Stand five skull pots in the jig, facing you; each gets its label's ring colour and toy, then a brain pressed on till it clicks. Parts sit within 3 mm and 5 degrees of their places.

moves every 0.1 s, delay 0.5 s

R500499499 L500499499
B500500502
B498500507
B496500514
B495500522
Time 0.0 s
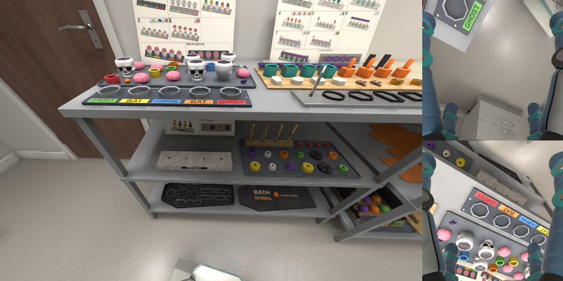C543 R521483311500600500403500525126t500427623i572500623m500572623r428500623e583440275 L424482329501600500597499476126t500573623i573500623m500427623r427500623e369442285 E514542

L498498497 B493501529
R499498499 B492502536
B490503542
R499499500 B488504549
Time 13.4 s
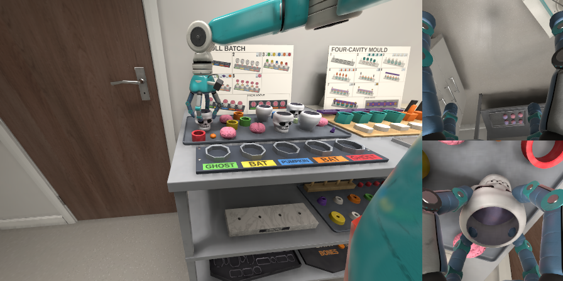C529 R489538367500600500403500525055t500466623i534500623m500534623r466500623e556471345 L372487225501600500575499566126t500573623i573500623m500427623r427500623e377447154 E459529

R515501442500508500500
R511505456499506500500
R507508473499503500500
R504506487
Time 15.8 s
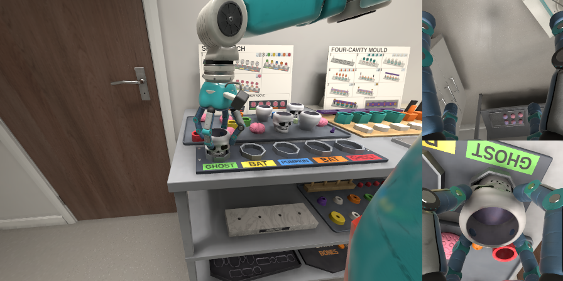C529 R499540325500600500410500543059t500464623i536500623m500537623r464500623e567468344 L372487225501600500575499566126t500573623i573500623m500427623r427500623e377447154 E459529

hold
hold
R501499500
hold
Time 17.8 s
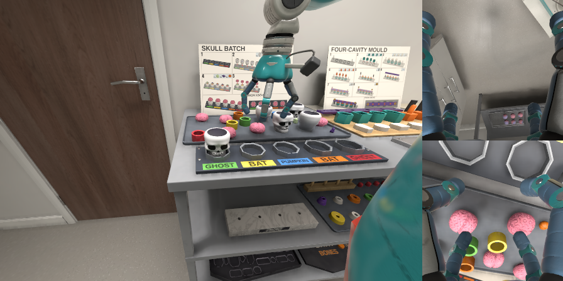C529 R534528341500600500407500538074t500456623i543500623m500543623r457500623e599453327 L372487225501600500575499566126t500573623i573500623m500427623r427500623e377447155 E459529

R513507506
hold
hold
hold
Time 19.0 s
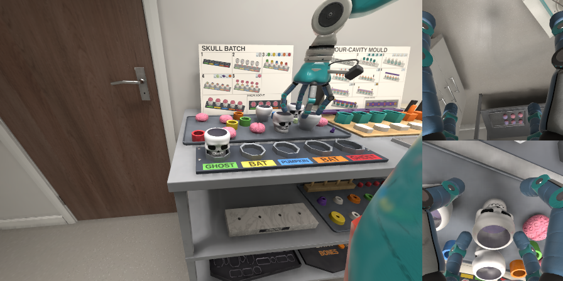C529 R564531354500600500406500533074t500456623i543500623m500543623r456500623e612446310 L372487225501600500575499566126t500573623i573500623m500427623r427500623e377447155 E459529

R493500514500498500500
R488504523500497500500
R486509528500496500500
R490516520500497501500
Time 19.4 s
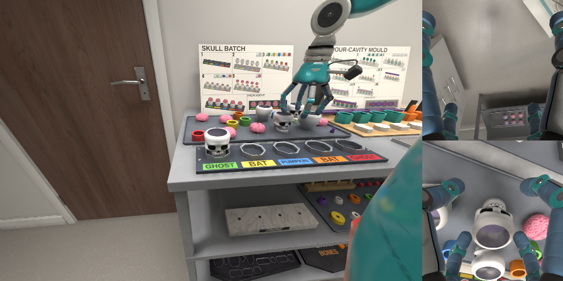C529 R564531354500600500406500533074t500456623i543500623m500543623r456500623e612446311 L372487225501600500575499566126t500573623i573500623m500427623r427500623e377447154 E459529

R495519510
R499516503501499500500
R500510500t500504500i496500500m500496500r504500500
R501504499t500512500i488500500m500488500r512500500
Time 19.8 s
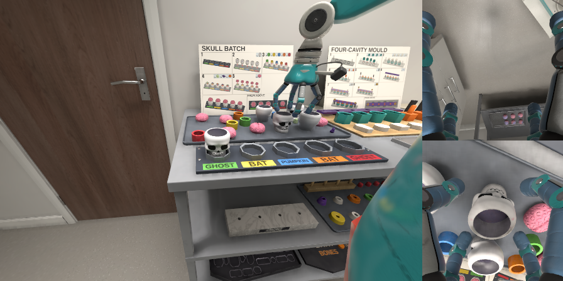C529 R560533362500600500404500530074t500456623i543500623m500543623r456500623e609449316 L372487225501600500575499566126t500573623i573500623m500427623r427500623e377447155 E459529

Rt500512500m500488500r512500500
Ri492500500m500492500r508500500
Rt500503499i494500499m500494499r506500499
R500499500t500508497i487500496m500486496r513500496
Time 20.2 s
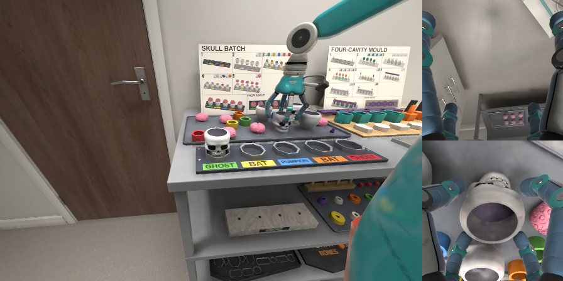C529 R558540366500600500404500527074t500456623i543500623m500543623r457500623e605454322 L372487225501600500575499566126t500573623i573500623m500427623r427500623e377447154 E459529

Rt500513495i480500493m500479492r520500493
Rt500513496i481500494m500480493
R500497499
R500490498m500481494
R498482494500501500500
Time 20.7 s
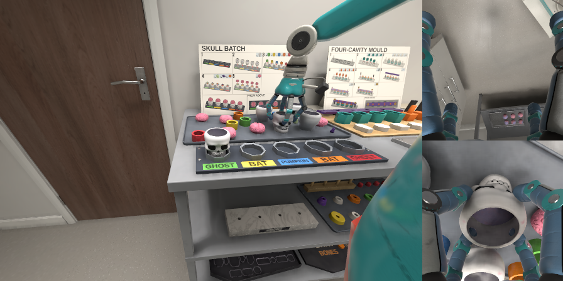C529 R558541366500600500404500527057t500465623i535500623m500536624r465500623e605454322 L372487225501600500575499566126t500573623i573500623m500427623r427500623e377447155 E459529

R494477483500503500500
R490477470500504500500
R485485455500505500500
R481494445500507500500
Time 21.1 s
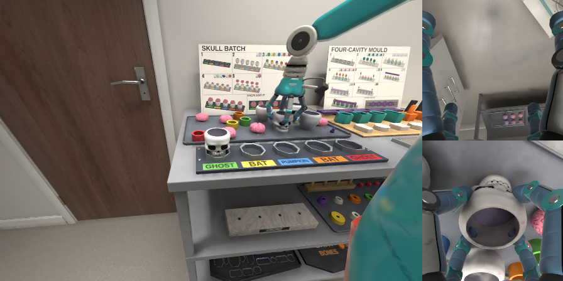C529 R558541366500600500404500527055t500466622i534500622m500534623r466500622e605454322 L372487225501600500575499566126t500573623i573500623m500427623r427500623e377447154 E459529

R480498444500508500500
R482499449500507500500
R487499463499505500500
R492499477499503500500
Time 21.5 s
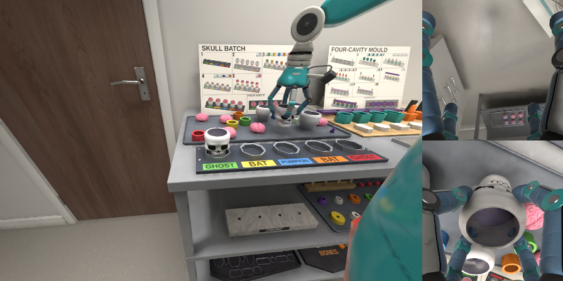C529 R554532356500600500405500532055t500466622i534500622m500534623r466500622e608449317 L372487225501600500575499566126t500573623i573500623m500427623r427500623e377447155 E459529

R496499489
R499499496
hold
hold
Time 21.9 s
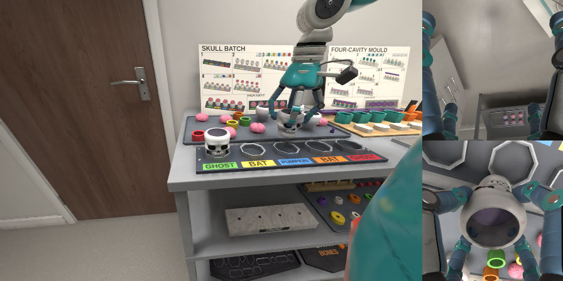C529 R546532334500600501409500541055t500466622i534500622m500534623r466500622e609448316 L372487225501600500575499566126t500573623i573500623m500427623r427500623e377447155 E459529

hold
hold
R501499500
hold
